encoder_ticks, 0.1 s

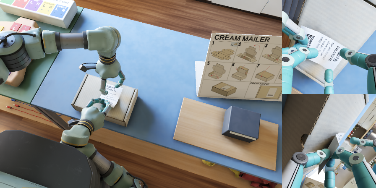R joints 13 12 -58 131 11 -120 92, 428 -50 103, 82 -2 -58, 58 -2 82, 0, tips 0 -5 144, 5 4 145, -4 5 146. L joints 82 -1 -96 61 132 -106 -27, 500 -46 119, -25 1 -97, 51 85 -13, 46, tips 0 31 146, 27 -16 146, -27 -16 146. Torso joints 347. Base. Camera 166 -278 921, 39 11 -92, 29 -96 1
2200,2187,1388,3534,2175,684,3096,0,0,-5,144,5,4,145,-4,5,146,2980,2039,955,2740,3548,837,1743,46,0,31,146,27,-16,146,-27,-16,146,347,0,0,2048

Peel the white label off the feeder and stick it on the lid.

2202,2182,1394,3536,2206,661,3103,46,0,22,123,-30,-17,108,32,-18,106,2975,2035,953,2748,3540,847,1751,45,0,31,146,27,-16,146,-27,-16,146,347,0,0,2048
